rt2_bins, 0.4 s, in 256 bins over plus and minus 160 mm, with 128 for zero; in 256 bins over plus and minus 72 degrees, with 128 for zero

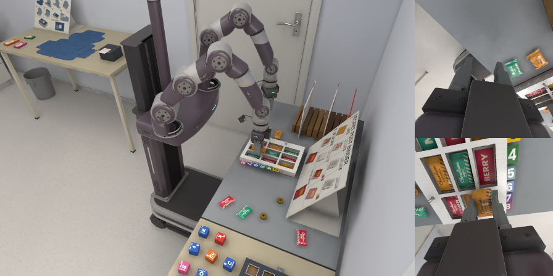R 423 -36 62, 1 0 -100, 5 -100 0, 32. L 359 267 79, 0 -1 -100, 63 -78 0, 46. Base. Camera 714 -1008 1016, -37 65 -66, 89 46 -5

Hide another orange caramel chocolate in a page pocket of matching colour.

0 115 151 121 128 128 125 176 128 128 128 128 128 128 130 128 128 128
